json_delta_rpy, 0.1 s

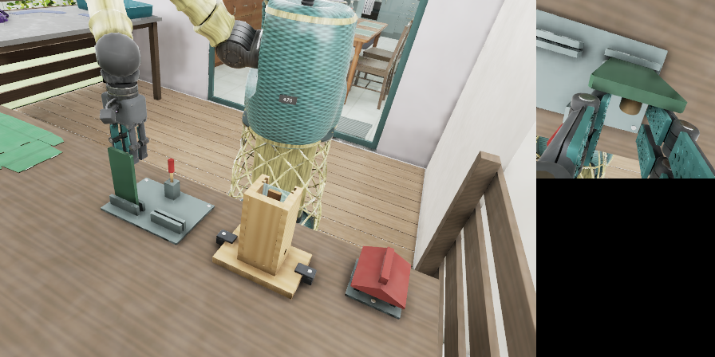R 644 -325 962, 0 0 -100, -25 -97 0, 35. Camera 1294 88 1413, -82 -9 -56, -19 97 12

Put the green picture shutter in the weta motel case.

{"arm": {"grip": 0.00}}
